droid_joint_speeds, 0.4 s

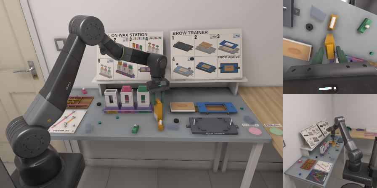R joints 43 50 64 0 66 115, 459 -463 965, 0 0 -100, -38 93 0, 38. Torso joints 485. Base. Camera -442 -462 1504, 87 8 -48, 7 -100 -5

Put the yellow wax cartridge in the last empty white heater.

[0.00, 0.01, 0.00, 0.00, -0.01, 0.00, 1.00, 0.000, 0.000, 0.000, 0.000]
